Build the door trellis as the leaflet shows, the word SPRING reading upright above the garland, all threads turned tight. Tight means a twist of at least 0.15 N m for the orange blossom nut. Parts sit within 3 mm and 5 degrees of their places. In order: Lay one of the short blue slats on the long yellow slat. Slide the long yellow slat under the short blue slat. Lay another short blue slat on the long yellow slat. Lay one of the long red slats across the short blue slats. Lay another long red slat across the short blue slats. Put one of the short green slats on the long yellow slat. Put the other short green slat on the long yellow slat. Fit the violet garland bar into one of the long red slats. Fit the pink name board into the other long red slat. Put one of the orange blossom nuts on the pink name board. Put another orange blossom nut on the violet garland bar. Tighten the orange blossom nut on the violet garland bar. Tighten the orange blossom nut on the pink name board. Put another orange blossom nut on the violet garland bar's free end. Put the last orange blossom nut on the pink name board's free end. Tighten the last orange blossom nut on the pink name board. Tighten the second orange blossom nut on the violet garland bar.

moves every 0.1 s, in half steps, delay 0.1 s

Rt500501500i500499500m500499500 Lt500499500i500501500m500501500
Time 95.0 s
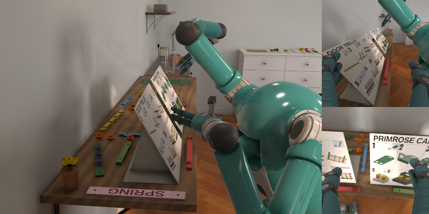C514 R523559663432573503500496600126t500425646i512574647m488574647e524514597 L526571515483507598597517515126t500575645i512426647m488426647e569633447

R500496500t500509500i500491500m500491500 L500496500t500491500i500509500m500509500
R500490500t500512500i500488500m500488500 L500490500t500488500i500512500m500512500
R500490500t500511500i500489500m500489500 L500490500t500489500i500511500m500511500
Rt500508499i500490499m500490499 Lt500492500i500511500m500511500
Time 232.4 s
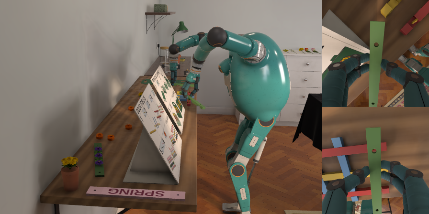C514 R522617862499600500512500599016t500483645i512516646m488516645e574544914 L540614761477597512578511562016t500517645i512484646m488484646e566523687

R500526498i500484494m500483493 L490480587525446508500
L492480581525450506500e459508558
L494486563520462504500
L494490541514474503500
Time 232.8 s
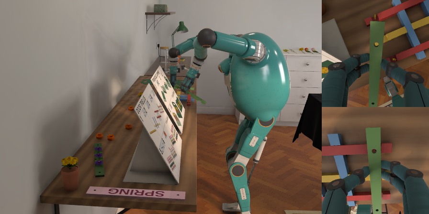C514 R522621861500600500509500600016t500483645i512516646m488516645e573547912 L537609780466592517549502587016t500517645i512484646m488484646e555526700

L498498520508486501500
R500500500
hold
hold
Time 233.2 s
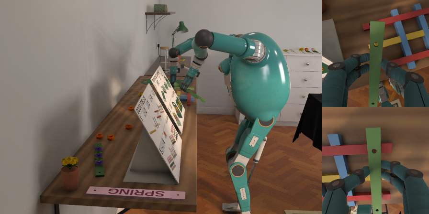C514 R522622861500600500509500600016t500483645i512516646m488516645e573547912 L537608784463591519541498591016t500517645i512484646m488484646e553527704

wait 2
R502504502500500498500
R505506506500498498500
R505508506
R505508506500498498500 L500498500
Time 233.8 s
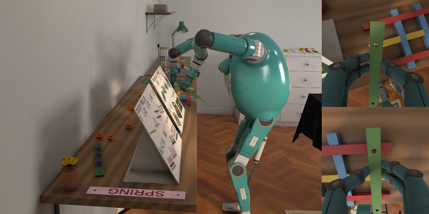C514 R523622862500600500509500600016t500483645i512516646m488516645e574547912 L537608784463591519541498591016t500517645i512484646m488484646e553527704

R504510504
R502512502
R500512500
R500512498
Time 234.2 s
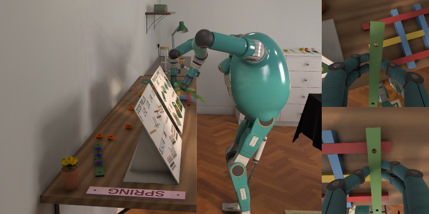C514 R523625863501600500508500600016t500483645i512516646m488516645e574548913 L537608784463591519541498591016t500517645i512484646m488484646e553527704

R500510498
R500510500
R500512500
R500512500
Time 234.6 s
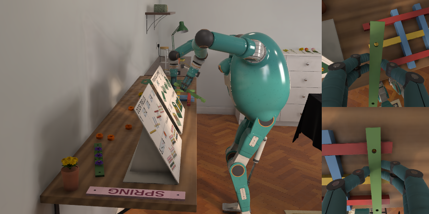C514 R523627862501600500508500600016t500483645i512516646m488516645e574550912 L537608784463591519541498591016t500517645i512484646m488484646e553527704

R500512500
R500510500
R500510500
R500510500
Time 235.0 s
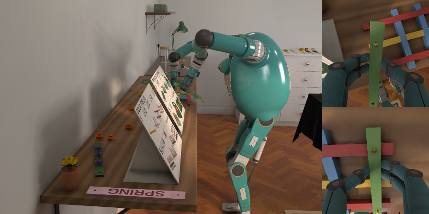C514 R523630862501600500508500600016t500483645i512516646m488516645e573551912 L537608784463591519541498591016t500517645i512484646m488484646e553527704

R500512500
R500512500
hold
hold
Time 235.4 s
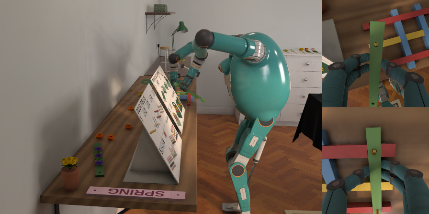C514 R523632862501600500508500600016t500483644i512516646m488516645e573552912 L537608784463591519541498591016t500517645i512484646m488484646e553527704

hold
Rt500518492i500485494m500484494 L496502502500498498500
R500502500t500509497i500493498m500492498 L481506510497492490500
R500500500t500499500i500500501m500499500 L462510520494486480500
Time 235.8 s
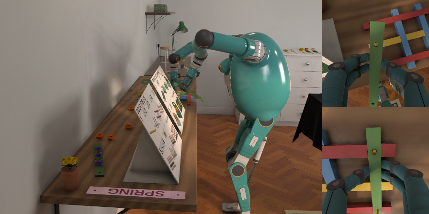C514 R523632862501600500508500600016t500483644i512516646m488516646e573552912 L536609784464592518540497592016t500517645i512484646m488484646e553527704

Rt500498500i500501500m500501500 L441516532491478469500
Rt500497500i500503500m500503500 L425524539488470461500
Rt500497500i500504500m500504500 L426532541486468461500
R500498500t500494500i500507500m500506500 L437540534487472467500
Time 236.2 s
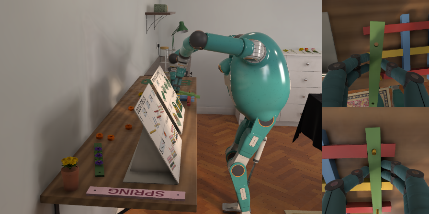C514 R523632862501600500508500600021t500480645i512518646m488519646e573552912 L523613791486599506521497598016t500517645i512484646m488484646e547530716

R500484500t500493500i500508500m500506500 L460544522492482479500
R502462500500500502500t500494500 L481542510497490490500
R514438499500500516500t500498500i500502500 L494526501
R530422497501500530500t500500501
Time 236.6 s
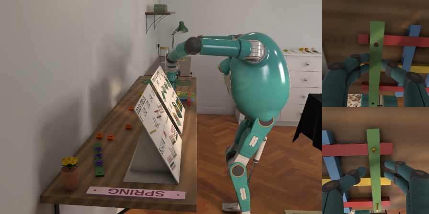C514 R524626862499600500508500600035t500473645i512526646m488525646e574550913 L516622795500600500509500600016t500517645i512484646m488484646e543538730

R540424496502498542500t500500501
R544436494501498548500
R539454492498498542500
R527468493499498528500
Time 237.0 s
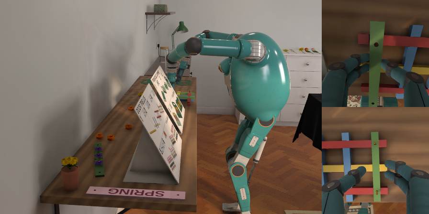C514 R532610861467594501507501600035t500473646i512526646m488525646e585541923 L517623795500600500509500600016t500517645i512484646m488484646e543539730

R514484497499500514500
hold
R500500500500500500500
hold
L500500500
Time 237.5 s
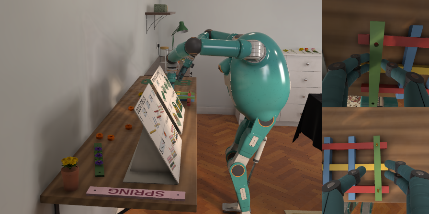C514 R534607861458591501506502600035t500473646i512526646m488525646e590539926 L516623795499600500509500600016t500517645i512484646m488484646e543539730

L498504498498500500500
L497508494498498498500
R500502500 L497510494
L498510496e498498504
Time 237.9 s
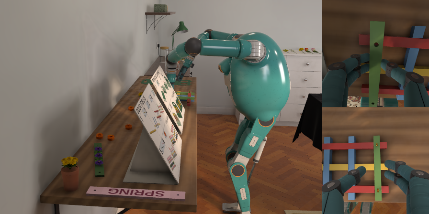C514 R534607861458591501506502600035t500473646i512526646m488525646e590539926 L516624794500600499508501600016t500517645i512484646m488484646e543540730

L500510498
L500510500
L500510500
L500512500
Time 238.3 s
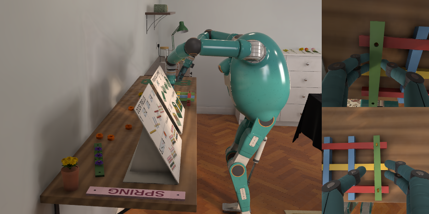C514 R534607861458591501506502600035t500473646i512526646m488525646e590540926 L516626794500600499508501600016t500517645i512484646m488484646e542540730

L500512500
L500512500
L500512500
L500510500
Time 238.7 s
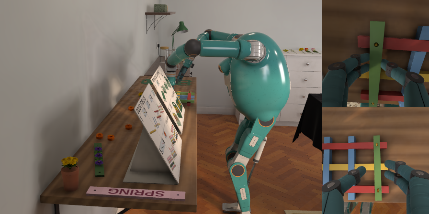C514 R534607861458591501506502600035t500473646i512526646m488525646e590540926 L516629794500600499508501600016t500517645i512484646m488484646e542541731

L500510500
L500512500
L502512500
L500510500
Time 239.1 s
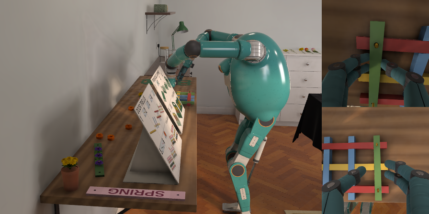C514 R534607861458591501506502600035t500473646i512526646m488525646e590540926 L516631794500600499508501600016t500517645i512483646m488484646e542543731

L500510500
hold
hold
R486490499496510500500 L500502500t500484493i500513495m500513495
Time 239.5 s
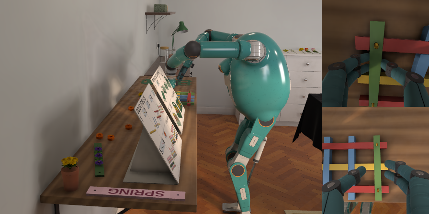C514 R534607861458591501506502600035t500473646i512526646m488525646e590540926 L516632794500600499508501600016t500517645i512483646m488483646e542544731

R470476499492520501500e489486491 L500500500t500493497i500506498m500506498
R452458499486532501500 Lt500501500i500499500m500499500
R438446498480542502500 Lt500502500i500498500m500498500
R429440497476548502500 Lt500502500i500497500m500497500
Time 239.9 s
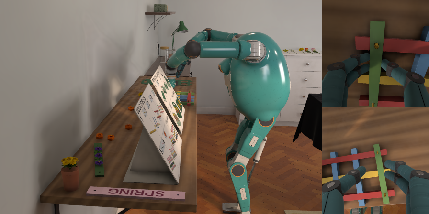C514 R526601861457590501525510596035t500473646i512526646m488525646e588537924 L516632794500600499508501600019t500519645i512482646m488482646e542544732

R423436497476550502500 L500498500t500503500i500496500m500496500
R421436497476550502500 L500482500t500507500i500493500m500493500
R423436495476550502500 L500462498
R427438497476548502500 L501438492500504504500
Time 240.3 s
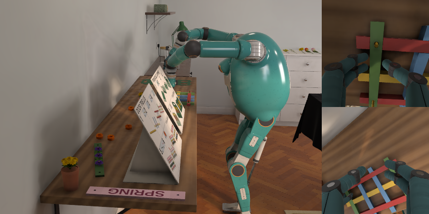C514 R509587860457590501558527577035t500473646i512526646m488525646e581535919 L516630794500600499508501600029t500523645i512477646m488477646e542543731

R435444496478544504500 L504422482503508510500
R451458497484534503500e477484474 L505412469503514516500
R468472499490522501500 L506408461504518520500
R484486500496510500500 L508408457504520524500
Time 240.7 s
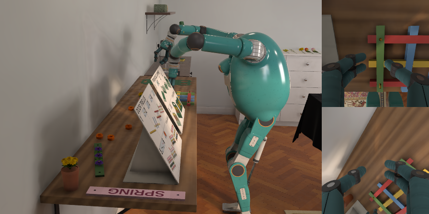C514 R497576859456590500577538552035t500473646i512526646m488525646e575532912 L516612789491600502516500599035t500526645i512474646m488475646e545532723

R496494500498504502500 L508408457504520524500
R500500500 L508412457504520524500
L508412457502520524500e550448435
L506416459500518522500
